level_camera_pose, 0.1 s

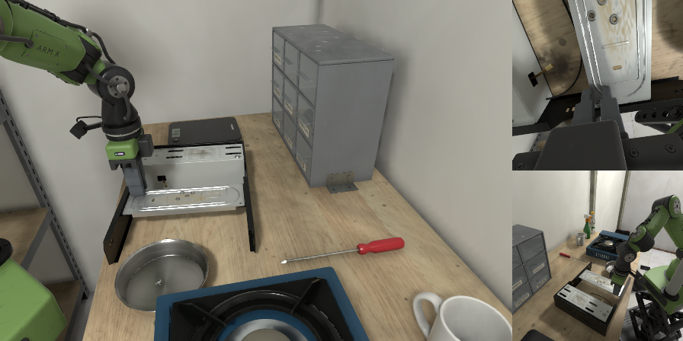R -255 402 578, 0 100 0, 9 0 -100, 13. Camera 1335, -1 54 84, 100 2 0
R436600394500600500509500400013

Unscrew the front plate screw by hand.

R436601394500600500473500404013
